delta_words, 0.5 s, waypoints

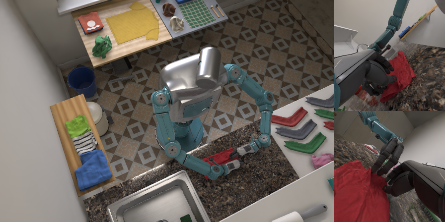R 496 1609 332, 48 86 15, 82 -51 26, 12, tips 15 35 124, 21 62 125, 4 62 125. L 471 1592 384, -44 87 -22, 78 50 39, 15, tips 15 -32 124, 21 -61 125, 4 -62 125. Base. Camera 2539, 3 92 40, 100 -3 0

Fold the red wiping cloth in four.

R down 5 away 1 tipaway 0 open 10t500490502i500499500m500500500 L left 1 down 10 away 6 open 1t500500500i500500500m500500500 B500500500
